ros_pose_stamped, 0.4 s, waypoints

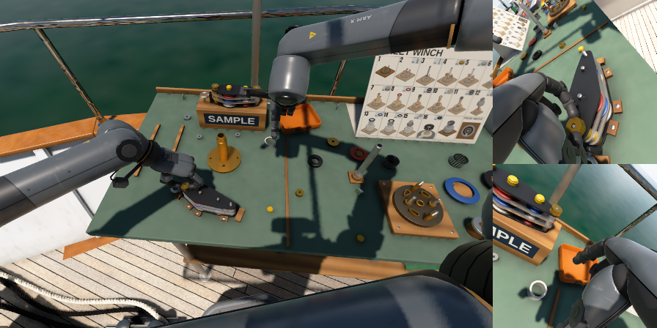R 580 -187 164, 0 0 -100, 91 -42 0, 71, tips 17 -13 122, 29 105 124, 6 44 75, -13 40 67. L 466 101 63, 0 2 -100, 4 100 2, 8, tips 17 -30 108, 25 -63 108, 6 -45 63, -13 -42 57. Base. Head -10 54. Camera 121 -14 609, 58 -10 -81, -17 -99 0
right_pose: {position: {x: 0.5803, y: -0.1875, z: 0.1641}, orientation: {x: 0.842, y: 0.539, z: -0.002, w: 0.001}}
right_gripper: {position: 0.0706}
right_thumb: {thumb_x: 0.0166, thumb_y: -0.0128, thumb_z: 0.1219}
right_index: {index_x: 0.0290, index_y: 0.1050, index_z: 0.1237}
right_middle: {middle_x: 0.0056, middle_y: 0.0437, middle_z: 0.0749}
right_ring: {ring_x: -0.0131, ring_y: 0.0401, ring_z: 0.0665}
left_pose: {position: {x: 0.4658, y: 0.1015, z: 0.0634}, orientation: {x: -0.021, y: -1.000, z: -0.012, w: 0.000}}
left_gripper: {position: 0.0076}
left_thumb: {thumb_x: 0.0168, thumb_y: -0.0300, thumb_z: 0.1075}
left_index: {index_x: 0.0255, index_y: -0.0634, index_z: 0.1083}
left_middle: {middle_x: 0.0056, middle_y: -0.0450, middle_z: 0.0631}
left_ring: {ring_x: -0.0135, ring_y: -0.0419, ring_z: 0.0567}
base: {forward: 0.0000, left: 0.0000, turn_left: 0.000}
head: {pan: -0.173, tilt: 0.942}

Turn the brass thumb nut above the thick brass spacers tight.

right_pose: {position: {x: 0.5810, y: -0.1868, z: 0.1638}, orientation: {x: 0.842, y: 0.539, z: -0.002, w: 0.001}}
right_thumb: {thumb_x: 0.0166, thumb_y: -0.0129, thumb_z: 0.1221}
right_index: {index_x: 0.0287, index_y: 0.1051, index_z: 0.1237}
right_middle: {middle_x: 0.0056, middle_y: 0.0438, middle_z: 0.0756}
right_ring: {ring_x: -0.0132, ring_y: 0.0401, ring_z: 0.0666}
left_pose: {position: {x: 0.4649, y: 0.1023, z: 0.0643}, orientation: {x: -0.319, y: -0.948, z: -0.010, w: 0.004}}
left_gripper: {position: 0.0063}
left_thumb: {thumb_x: 0.0168, thumb_y: -0.0293, thumb_z: 0.1075}
left_index: {index_x: 0.0255, index_y: -0.0636, index_z: 0.1075}
left_middle: {middle_x: 0.0056, middle_y: -0.0450, middle_z: 0.0630}
left_ring: {ring_x: -0.0135, ring_y: -0.0415, ring_z: 0.0567}
